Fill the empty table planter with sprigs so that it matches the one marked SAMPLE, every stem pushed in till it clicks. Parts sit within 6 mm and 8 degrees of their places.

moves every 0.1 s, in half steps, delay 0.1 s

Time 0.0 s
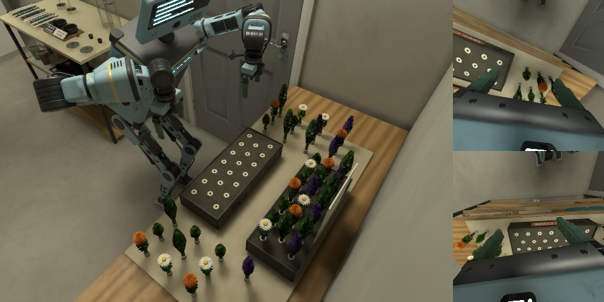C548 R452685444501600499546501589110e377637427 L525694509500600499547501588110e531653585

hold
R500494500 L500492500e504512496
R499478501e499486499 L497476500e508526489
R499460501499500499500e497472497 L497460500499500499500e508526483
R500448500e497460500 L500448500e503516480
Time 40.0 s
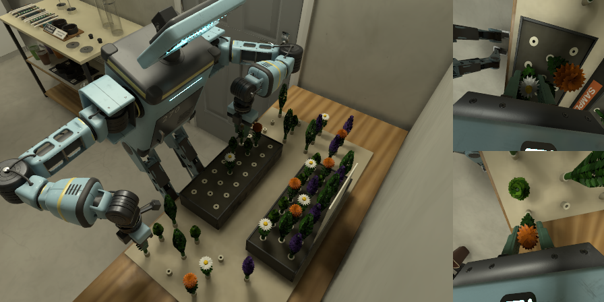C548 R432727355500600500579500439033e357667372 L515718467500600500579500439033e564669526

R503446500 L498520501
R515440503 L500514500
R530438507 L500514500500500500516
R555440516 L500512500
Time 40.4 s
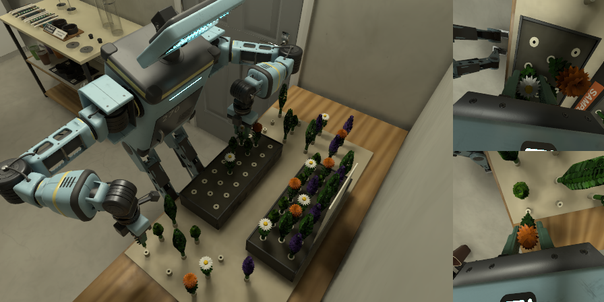C548 R434715355500600500579500439033e358667372 L515720467500600499579499439038e564671526

R576444527e574502455 L500504497
R587456541e585496457 L502492499
R587468551 L500488500
R583482562 L500486500
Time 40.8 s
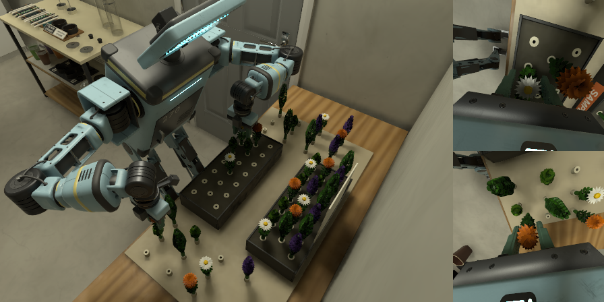C548 R450704362500600500579500439033e372667364 L515721467500600500579500439051e564672526

R579490570 L499482498
R566492583 L498464497
R549494593e577492489 L500444493
R537498600500500500500e575490493 L507428487
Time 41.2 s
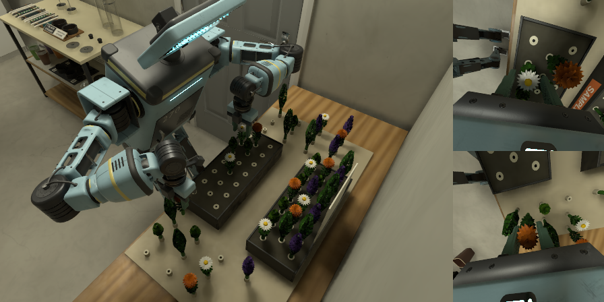C548 R466702378500600500579500439033e392667358 L515715466500600500579500439051e564669525

R534502603e576494494 L522426483
R534504603e586494500 L551436481
R534504603e593492506 L577448481
R535506602e597492511 L595468482
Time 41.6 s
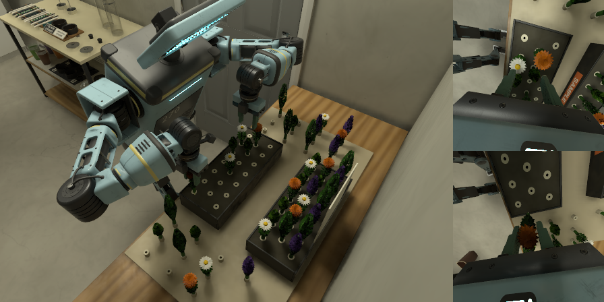C548 R473702400500600500579500439033e409665357 L522700463500600500579500439051e564661525

R540504601 L605484482500500500509
R544504597 L611504483
R550504595 L610522486e503510520
R555504591 L610534491
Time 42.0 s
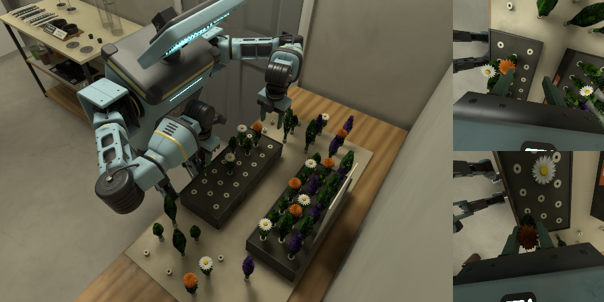C548 R482703422500600500579500439033e432663361 L545698459499600500579500439060e565661531

R557506584500500500500 L606536497
R553510573 L606538507
R547514557 L604540514
R531518537 L598544526
